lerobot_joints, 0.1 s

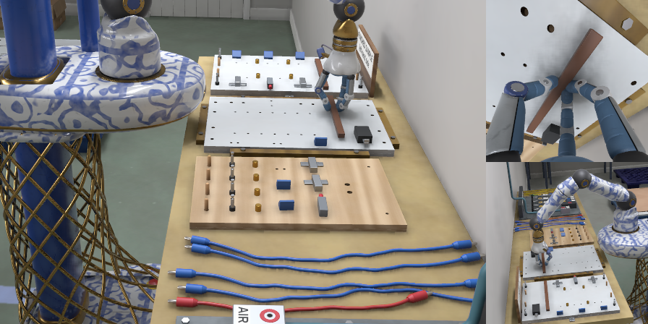R joints -26 53 -20 88 19 44 -1, 564 103 37, -2 -5 -100, 100 0 -2, 7, tips 0 -23 146, 5 3 145, -5 3 146. Torso joints 588. Base. Camera 302 -1434 681, 1 88 -47, 100 0 2
{"j1.pos": -26.0, "j2.pos": 52.9, "j3.pos": -19.6, "j4.pos": 88.4, "j5.pos": 19.2, "j6.pos": 44.0, "j7.pos": -0.8, "grip.pos": 5, "thumb_x.pos": 0.0, "thumb_y.pos": -22.7, "thumb_z.pos": 146.0, "index_x.pos": 5.2, "index_y.pos": 3.3, "index_z.pos": 145.4, "middle_x.pos": -5.1, "middle_y.pos": 3.2, "middle_z.pos": 145.6, "t1.pos": 587.5, "forward.pos": 0.0, "left.pos": 0.0, "turn_left.pos": 0.0}

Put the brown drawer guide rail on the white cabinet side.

{"j1.pos": -25.9, "j2.pos": 53.2, "j3.pos": -19.5, "j4.pos": 88.5, "j5.pos": 19.3, "j6.pos": 43.7, "j7.pos": -0.8, "grip.pos": 0, "thumb_x.pos": 0.0, "thumb_y.pos": -20.2, "thumb_z.pos": 145.0, "index_x.pos": 1.7, "index_y.pos": 1.3, "index_z.pos": 143.5, "middle_x.pos": -2.2, "middle_y.pos": 1.2, "middle_z.pos": 143.6, "t1.pos": 587.5, "forward.pos": 0.2, "left.pos": 0.0, "turn_left.pos": 0.0}
